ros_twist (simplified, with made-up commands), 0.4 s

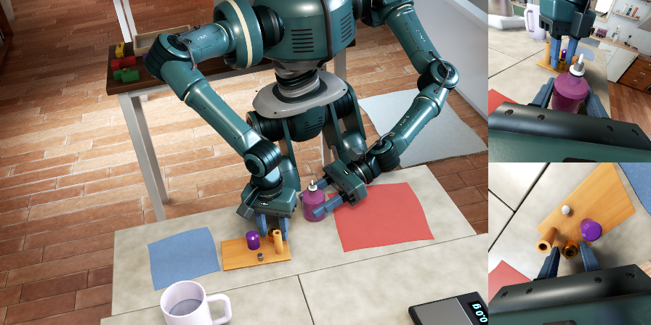R 496 -342 28, 1 0 -100, -69 -72 -1, 39. L 466 -232 38, 3 -97 -26, -100 -3 0, 54. Base. Camera 1345 -633 904, -77 23 -60, 37 92 -13

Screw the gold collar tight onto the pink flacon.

right_twist: {linear: {x: 0.000, y: 0.001, z: -0.006}, angular: {x: 0.00, y: 0.00, z: 0.00}}
right_gripper: {position: 0.000}
left_twist: {linear: {x: 0.000, y: 0.000, z: 0.000}, angular: {x: 0.00, y: 0.00, z: 0.00}}
left_gripper: {position: 0.044}
cmd_vel: {linear: {x: 0.000, y: 0.000}, angular: {z: 0.000}}
